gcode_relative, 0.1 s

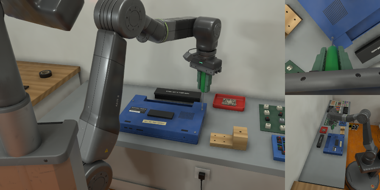R 434 -397 967, 1 1 -100, 79 62 1, 24. Base. Camera -486 -192 1438, 88 3 -47, 0 -100 -5

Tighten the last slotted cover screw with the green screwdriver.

G91 G1 X0.8 Y1.3 Z0.0 A-0.1 B0.0 C-11.5 S0.0
